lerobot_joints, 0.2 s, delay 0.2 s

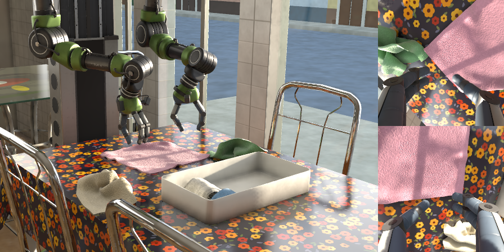R joints -32 -4 90 9 -112 18, 358 -38 874, 21 7 -98, 94 24 22, 44, tips 0 -31 146, 12 29 146, -12 29 147. L joints 0 -14 100 26 -105 56, 345 188 882, 9 11 -99, -59 -79 -14, 43, tips 0 31 145, 12 -30 146, -12 -30 147. Torso joints 804. Base. Camera 1882 -880 1391, -79 55 -26, 57 82 2
{"right_j1.pos": -31.7, "right_j2.pos": -4.1, "right_j3.pos": 90.1, "right_j4.pos": 9.2, "right_j5.pos": -111.6, "right_j6.pos": 18.5, "right_grip.pos": 35, "right_thumb_x.pos": 0.0, "right_thumb_y.pos": -31.2, "right_thumb_z.pos": 145.6, "right_index_x.pos": 11.5, "right_index_y.pos": 29.5, "right_index_z.pos": 146.3, "right_middle_x.pos": -11.5, "right_middle_y.pos": 29.4, "right_middle_z.pos": 146.5, "left_j1.pos": -0.2, "left_j2.pos": -13.8, "left_j3.pos": 100.2, "left_j4.pos": 26.2, "left_j5.pos": -104.9, "left_j6.pos": 56.0, "left_grip.pos": 34, "left_thumb_x.pos": 0.0, "left_thumb_y.pos": 30.8, "left_thumb_z.pos": 145.4, "left_index_x.pos": 11.5, "left_index_y.pos": -29.6, "left_index_z.pos": 146.4, "left_middle_x.pos": -11.5, "left_middle_y.pos": -29.8, "left_middle_z.pos": 146.7, "t1.pos": 803.6, "forward.pos": 0.0, "left.pos": 0.0, "turn_left.pos": 0.0}

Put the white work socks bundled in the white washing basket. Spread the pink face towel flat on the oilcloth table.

{"right_j1.pos": -30.3, "right_j2.pos": 1.1, "right_j3.pos": 83.7, "right_j4.pos": 10.4, "right_j5.pos": -112.0, "right_j6.pos": 19.7, "right_grip.pos": 35, "right_thumb_x.pos": 0.0, "right_thumb_y.pos": -31.2, "right_thumb_z.pos": 144.9, "right_index_x.pos": 11.5, "right_index_y.pos": 29.9, "right_index_z.pos": 146.4, "right_middle_x.pos": -11.5, "right_middle_y.pos": 30.1, "right_middle_z.pos": 146.6, "left_j1.pos": -0.7, "left_j2.pos": -9.1, "left_j3.pos": 94.9, "left_j4.pos": 21.0, "left_j5.pos": -111.3, "left_j6.pos": 40.9, "left_grip.pos": 34, "left_thumb_x.pos": 0.0, "left_thumb_y.pos": 31.1, "left_thumb_z.pos": 145.5, "left_index_x.pos": 11.5, "left_index_y.pos": -29.5, "left_index_z.pos": 146.1, "left_middle_x.pos": -11.5, "left_middle_y.pos": -29.5, "left_middle_z.pos": 146.4, "t1.pos": 803.6, "forward.pos": 0.1, "left.pos": 0.0, "turn_left.pos": 0.0}
